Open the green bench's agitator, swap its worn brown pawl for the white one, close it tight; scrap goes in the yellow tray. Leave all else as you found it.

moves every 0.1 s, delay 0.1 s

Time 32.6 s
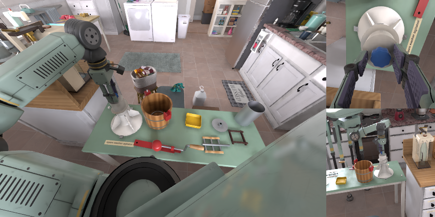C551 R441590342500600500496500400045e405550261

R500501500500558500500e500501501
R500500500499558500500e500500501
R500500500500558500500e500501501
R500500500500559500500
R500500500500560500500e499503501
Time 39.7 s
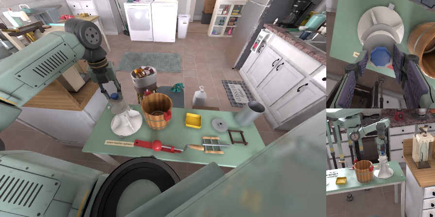C551 R441589342500600500598500518044e406549261

R500500499500559500500e501497499
R500500500500559500500e500500500
R500500500500558500500e501496499
R500501500500558500500
R500500500500558500500e500500500
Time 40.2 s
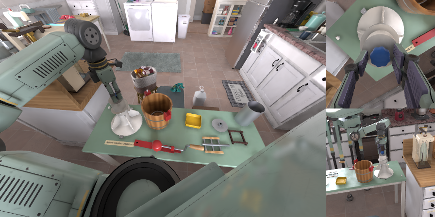C551 R441590342500600500564500423044e406549261

R500500500500559500500e500501501
R500500500500559501500e502494499
R500501500500560500500e500501501
R500500500499559500500e501497499
R500500500500558500500e500501501
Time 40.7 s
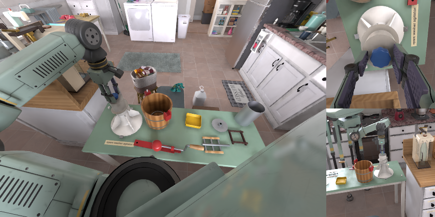C551 R441590342500600500465500406044e405549261

R500500500500559500500e500501501
R500500500500558500500e500500500
R500501500500558500500
R500500500500559500500
R500501500500547500500
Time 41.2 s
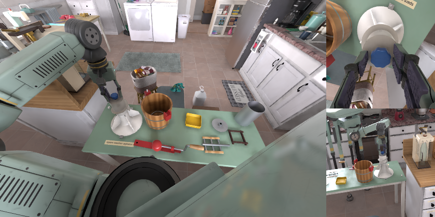C551 R441590342500600500402500482044e405550261

R500500500500523500500
R500500500
hold
hold
R500500500500500500460
